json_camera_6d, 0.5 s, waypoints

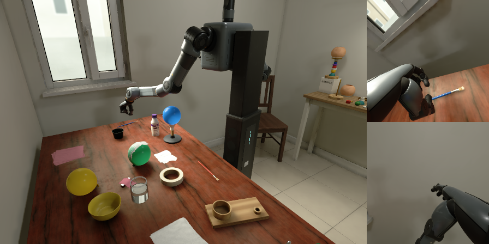R 150 -502 1787, -80 46 38, -5 -69 73, 96, tips 17 -36 107, 32 130 106, 6 131 107, -20 131 104. L -417 -52 1559, 2 92 40, 82 22 -53, 9, tips 17 -29 108, 26 -64 109, 6 -44 75, -13 -41 67. Base. Camera 648, -1 -92 -40
{"right": {"position": [0.150, -0.502, 1.787], "rotation": [-0.593, -0.567, -0.572, -0.046, -0.685, 0.727], "gripper": 0.096, "thumb": [0.017, -0.036, 0.107], "index": [0.032, 0.130, 0.106], "middle": [0.006, 0.131, 0.107], "ring": [-0.020, 0.131, 0.104]}, "left": {"position": [-0.417, -0.052, 1.559], "rotation": [0.577, -0.338, 0.744, 0.817, 0.220, -0.533], "gripper": 0.009, "thumb": [0.017, -0.029, 0.108], "index": [0.026, -0.064, 0.109], "middle": [0.006, -0.044, 0.075], "ring": [-0.013, -0.041, 0.067]}, "base": [0.000, 0.000, 0.000]}

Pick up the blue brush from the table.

{"right": {"position": [0.150, -0.502, 1.787], "rotation": [-0.591, -0.566, -0.575, -0.049, -0.687, 0.725], "gripper": 0.096, "thumb": [0.016, -0.037, 0.105], "index": [0.032, 0.128, 0.107], "middle": [0.006, 0.131, 0.107], "ring": [-0.020, 0.131, 0.104]}, "left": {"position": [-0.417, -0.017, 1.573], "rotation": [0.574, -0.340, 0.746, 0.819, 0.222, -0.529], "gripper": 0.009, "thumb": [0.018, -0.029, 0.108], "index": [0.026, -0.064, 0.109], "middle": [0.006, -0.044, 0.075], "ring": [-0.013, -0.041, 0.066]}, "base": [0.000, 0.000, 0.000]}
